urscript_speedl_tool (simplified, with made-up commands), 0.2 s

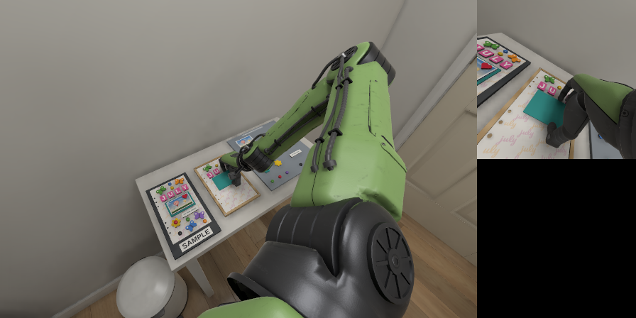R -36 596 446, -10 99 -3, -55 -4 83, 33, tips 16 14 112, 16 79 114, 7 45 63, -11 43 55. Base. Head -51 48. Camera 606, 0 75 67, 100 0 0

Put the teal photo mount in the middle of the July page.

speedl(in_tool([-0.002, -0.002, 0.017, 0.11, 0.04, -0.01]), a=5)
rq_move(208)
set_thumb([0.000, 0.000, 0.000])
set_index([-0.002, 0.006, 0.000])
set_middle([0.000, 0.000, 0.000])
set_ring([0.000, 0.000, 0.000])
set_base([0.000, 0.000, 0.00])
set_head([0.00, 0.00])
